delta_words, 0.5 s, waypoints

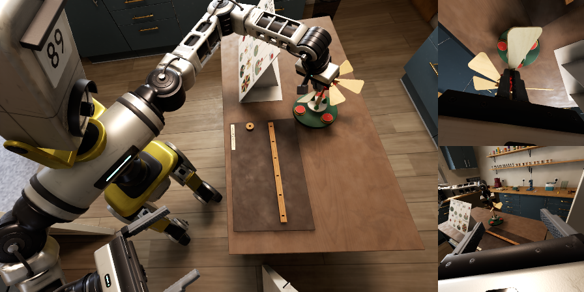R -127 381 14, 84 7 54, 55 -14 -83, 110. L 249 578 483, 33 93 15, -67 12 73, 7. Base. Camera 793, -12 89 44, 99 14 0

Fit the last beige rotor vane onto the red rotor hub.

R right 0 L right 30 up 8 away 37 tipaway 7 cw 8 tipright 1 close 7 B500500500
